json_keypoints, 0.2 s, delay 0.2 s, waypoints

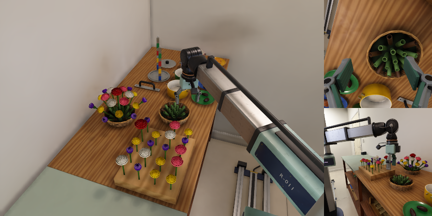R 609 511 95, 0 0 -100, -49 87 0, 83. Camera -258 335 773, 73 25 -64, 33 -94 1
{"arm": {"points": [609.4, 511.0, 214.6, 634.9, 465.7, 94.8, 584.1, 555.4, 94.4]}}

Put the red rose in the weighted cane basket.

{"arm": {"points": [597.5, 529.4, 210.6, 622.6, 484.6, 90.5, 572.2, 574.5, 90.6]}}
